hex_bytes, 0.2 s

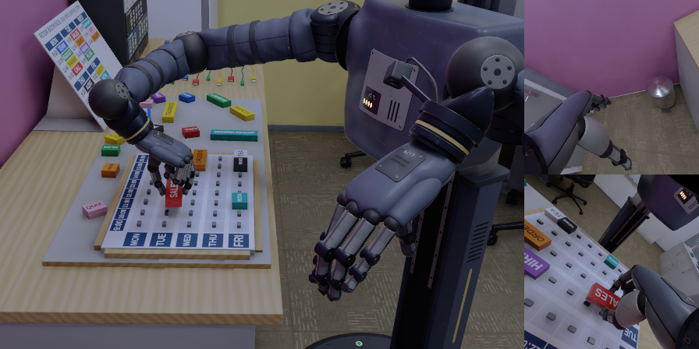R -157 562 1010, 1 100 1, 100 -1 9, 15, tips 15 26 124, 16 68 125, 7 45 63, -10 42 56, -22 41 51. L 122 361 505, 0 100 0, 88 0 48, 96, tips 15 12 123, 21 -106 124, 4 -106 125, -13 -107 122, -28 -104 102. Base. Camera 638, 1 46 89, 100 -3 0

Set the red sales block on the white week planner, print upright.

6B77798467FB802882FFF800800800800800800800800800800800800800800800800800800800800800000800800800800800800800800800800800800800800800800800800
